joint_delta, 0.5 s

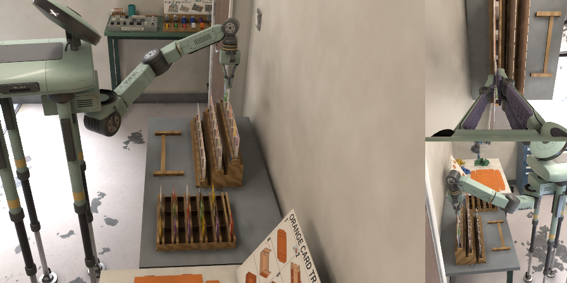R joints -47 111 69 61 70 115 75, 778 104 286, -3 -16 -99, -98 17 0, 4. Torso joints 608. Base. Camera 222 -1566 1108, 24 81 -54, 97 -26 4

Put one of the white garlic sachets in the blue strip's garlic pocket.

R488498521565530479478496 B500500500
